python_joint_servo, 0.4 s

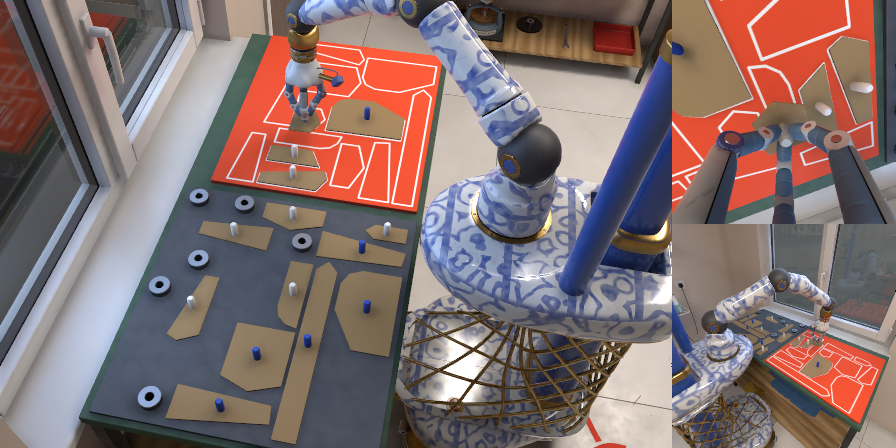R joints 39 55 14 71 -6 61 -69, 549 -271 93, -2 14 -99, 76 65 7, 9, tips 0 -12 146, 12 7 145, -10 6 146. Torso joints 520. Base. Camera 226 940 1233, 12 -61 -78, -98 -20 0
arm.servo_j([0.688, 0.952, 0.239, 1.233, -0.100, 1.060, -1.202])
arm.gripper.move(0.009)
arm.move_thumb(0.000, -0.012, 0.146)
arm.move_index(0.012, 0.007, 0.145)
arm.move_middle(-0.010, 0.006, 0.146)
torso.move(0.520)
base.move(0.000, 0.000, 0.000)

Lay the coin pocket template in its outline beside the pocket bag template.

arm.servo_j([0.687, 0.952, 0.238, 1.232, -0.100, 1.061, -1.201])
arm.gripper.move(0.000)
arm.move_thumb(0.000, 0.002, 0.138)
arm.move_index(-0.006, -0.004, 0.134)
arm.move_middle(0.008, -0.005, 0.133)
base.move(0.001, -0.065, 0.003)
